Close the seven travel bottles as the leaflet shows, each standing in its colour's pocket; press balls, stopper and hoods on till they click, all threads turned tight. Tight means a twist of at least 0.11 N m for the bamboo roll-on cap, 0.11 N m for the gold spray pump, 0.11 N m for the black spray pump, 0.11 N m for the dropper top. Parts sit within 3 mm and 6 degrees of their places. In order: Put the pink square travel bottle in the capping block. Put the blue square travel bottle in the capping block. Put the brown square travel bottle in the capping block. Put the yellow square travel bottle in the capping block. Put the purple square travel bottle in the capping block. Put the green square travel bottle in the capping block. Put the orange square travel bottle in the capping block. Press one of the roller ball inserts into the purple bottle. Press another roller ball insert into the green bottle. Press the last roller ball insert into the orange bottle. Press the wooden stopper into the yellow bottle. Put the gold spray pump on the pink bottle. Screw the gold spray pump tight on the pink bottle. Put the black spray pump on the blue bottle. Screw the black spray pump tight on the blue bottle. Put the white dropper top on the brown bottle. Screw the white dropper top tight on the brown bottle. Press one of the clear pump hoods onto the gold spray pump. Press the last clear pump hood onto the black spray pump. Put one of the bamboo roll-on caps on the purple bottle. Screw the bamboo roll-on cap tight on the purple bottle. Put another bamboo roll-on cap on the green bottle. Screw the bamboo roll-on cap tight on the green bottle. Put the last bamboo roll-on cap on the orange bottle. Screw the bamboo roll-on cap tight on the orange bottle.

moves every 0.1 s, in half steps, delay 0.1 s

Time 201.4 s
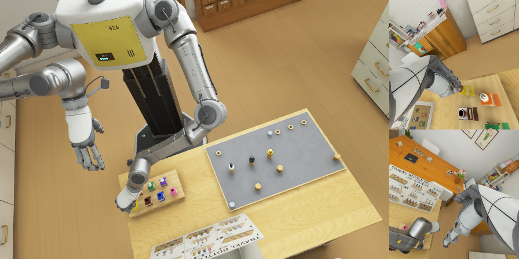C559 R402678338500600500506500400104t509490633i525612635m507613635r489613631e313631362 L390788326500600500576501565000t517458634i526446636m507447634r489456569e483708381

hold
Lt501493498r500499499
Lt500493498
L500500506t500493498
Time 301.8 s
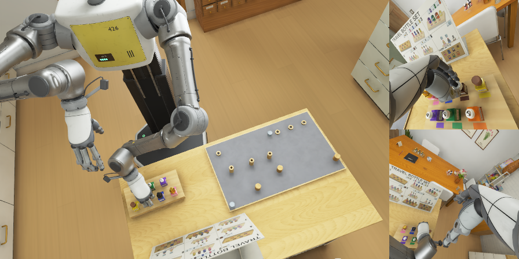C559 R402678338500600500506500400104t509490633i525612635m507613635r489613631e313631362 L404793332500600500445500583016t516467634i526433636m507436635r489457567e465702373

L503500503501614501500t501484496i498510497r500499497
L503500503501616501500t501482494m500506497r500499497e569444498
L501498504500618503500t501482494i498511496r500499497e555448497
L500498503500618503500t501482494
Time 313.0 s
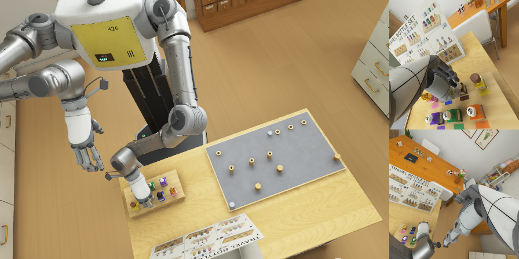C559 R401678338500600500506500400104t509490633i525612635m507613635r489613631e313630362 L404794332500600500454500589018t516467634i526434635m507433635r489456567e464697371

L503500503501616501500t501484495i499509497r500499497e567446495
L501498501500618503500t501483495m500506497r500499497
L500498503500618503500t501483495r500499497e558464506
L501500504501618501500t501483495r500499497
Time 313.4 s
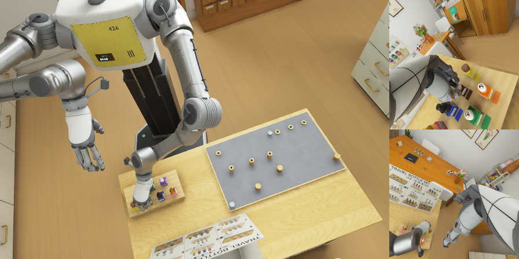C559 R402678338500600500506500400104t509490633i525612635m507613635r489613631e313631362 L404794332501600499533500595017t516467634i526434635m507434634r489455563e477687370

L503500503501618501500t501483495m499506498
L503500503503620503500t501483495r500499499
L504500502504620502500t501483495r500499499
L503500503503618500500t501483495
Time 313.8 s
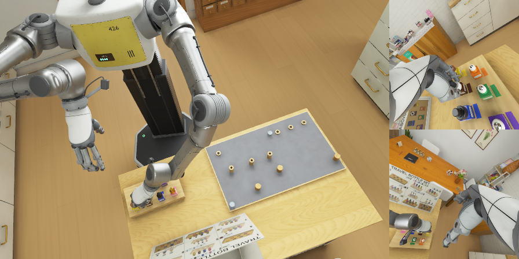C559 R402678338500600500505500400104t509490633i525612635m507613635r489613631e313631362 L404794332501600500592500538017t516467634i526434635m506434635r489454561e483685371

L501500501501616501500t501483495
L500500503501614501500t501489497i498506498m500504498
L500500503503600500500t500497499i499502499m500501499
L500498503501572499500t500501500i501500500m500499500
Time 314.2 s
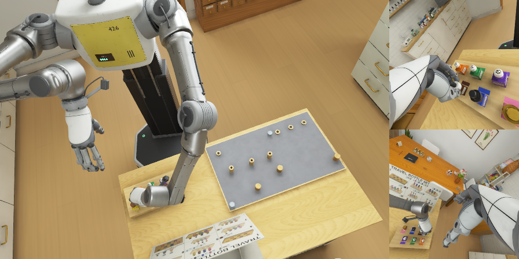C559 R402678338500600500505500400104t509490633i525612635m507613635r489613631e313630362 L404794332499600499591500459017t516467634i526433635m506433635r489454560e473691370

L500498503501512499500i501500500
L500500503501452499500t500501500i500499500
L503500503500412500500m500499500
L503498503500392500500t500503500i500497500m500497500
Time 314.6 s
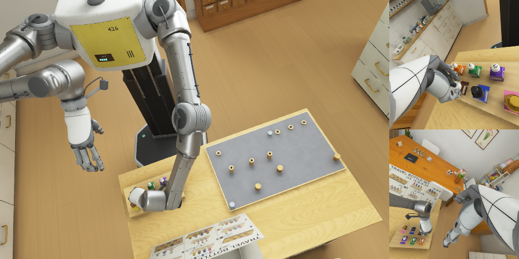C559 R401678338500600500506500400104t509490633i525612635m507613635r489613631e313630362 L404795332500600501592500462020t515469634i527432635m506432635r489454560e468692370

L501494504499382501500m500497500
L500494503499382501500t500501500i500498500
L496494501499382501500i500498500m500499500r500502504
L496496501499382501500i499498500m500499500r500503507
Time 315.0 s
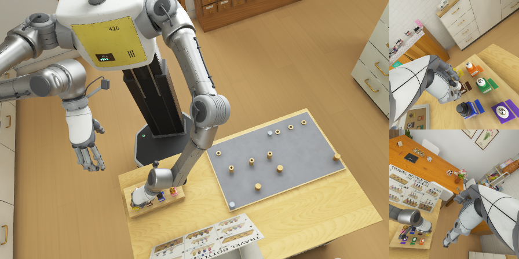C559 R402678338500600500505500400104t509490633i525612635m507613635r489613631e313630362 L404794332500600501591499541025t515471634i527429635m506429635r489454560e483686372

L497498503499382501500r500503507
L500498503497382500500t500501500m501499500r500501506
L501500504497382497500e448532494
L501500507499382496500r500499502e435542495
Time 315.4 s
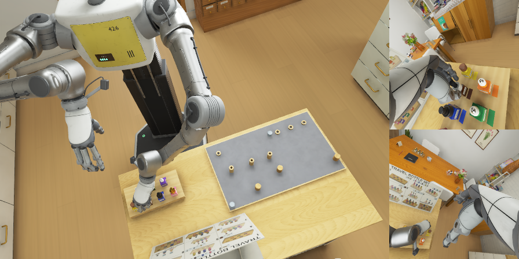C559 R402678338500600500505500400104t509490633i525612635m507613635r489613631e313630362 L404794331498600501530500595027t515471634i526428635m507428635r489457569e479684370

L500498506500382497500e428548499
L498498504500386497500t500498500i500502500m500501500r500500501
L498498504499400496500t501496500i500505500m500504500r500500501e430550508
L498500507499420496500
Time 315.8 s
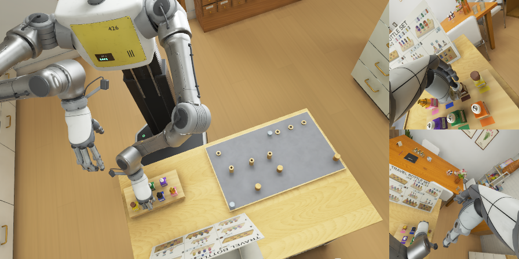C559 R402678338500600500506500400104t509490633i525612635m507613635r489613631e313630362 L404794331498600500452499587026t515471634i526429635m507428635r489457571e467693370

L498498504499454496500t501496500i500505500m500504500
Lt500501500i500501500m500504500
Lm500504501
L500498503500500500500i500499500m500501500
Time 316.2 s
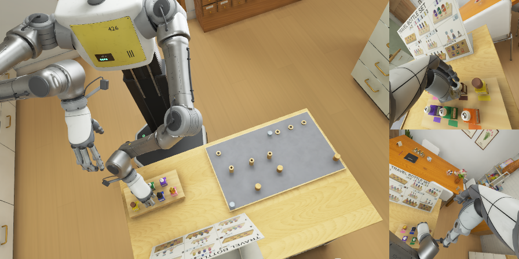C559 R402678338500600500506500400104t509490633i525612635m507613635r489613631e313630362 L404794332500600500429500571020t515469634i526432636m507433635r489456571e460699371

L500498503500504500500t501491499i499505499m499502499r500500499
L500500503500522500500t502482495i499509497m499506496r500500497e509486495
L500500500500546500500t501485496i499508498m500506497
L500500500500568500500t501484495i498510497m500507497r500500497
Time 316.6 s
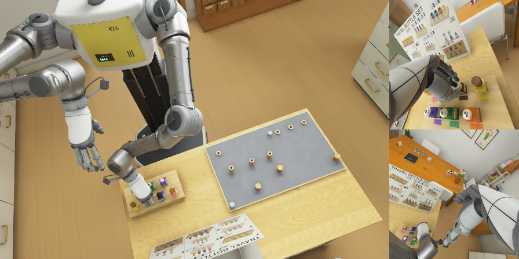C559 R402678338500600500506500400104t509490633i525612635m507613635r489613631e313631362 L404794332500600500437500578017t516467634i526433635m506434634r489456569e461698371

L501500501500582500500t501481494i498511497m500508497r500500497e547466494
L503500503500582500500t502478492i498512496m499510496r500500497
L503500503501578501500t502474490i498514495m499511495r500499497e544464497
L501500501501574501500t502472489i497515494m499512494r500499497
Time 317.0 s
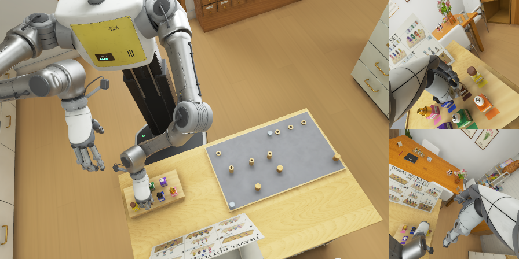C559 R402678338500600500506500400104t509490633i525612635m507613635r489613631e313630362 L404794332501600500487500599016t516466634i526434635m506435634r489456565e469691369

L500500503500572503500t502471488i497516494m500513494r500499497e540472501
L500500503500572503500t502471488r500499497
L501500501501572501500t502471488
L500500500501574501500t502471488r500499499
